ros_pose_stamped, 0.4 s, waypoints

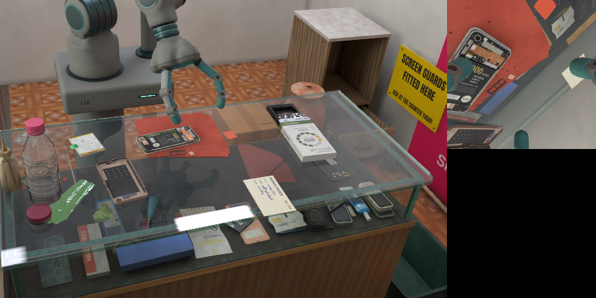R 465 164 90, 51 18 -84, 79 27 54, 129, tips 0 -75 179, 65 37 179, -64 37 179. Camera 1498 -181 734, -76 32 -57, 35 94 7
pose: {position: {x: 0.4651, y: 0.1644, z: 0.0904}, orientation: {x: 0.556, y: 0.781, z: 0.230, w: 0.164}}
gripper: {position: 0.1291}
thumb: {thumb_x: 0.0000, thumb_y: -0.0747, thumb_z: 0.1791}
index: {index_x: 0.0645, index_y: 0.0369, index_z: 0.1788}
middle: {middle_x: -0.0642, middle_y: 0.0369, middle_z: 0.1788}

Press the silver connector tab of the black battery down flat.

pose: {position: {x: 0.4757, y: 0.1660, z: 0.0685}, orientation: {x: 0.553, y: 0.778, z: 0.243, w: 0.174}}
gripper: {position: 0.1295}
index: {index_x: 0.0648, index_y: 0.0372, index_z: 0.1788}
middle: {middle_x: -0.0645, middle_y: 0.0371, middle_z: 0.1788}
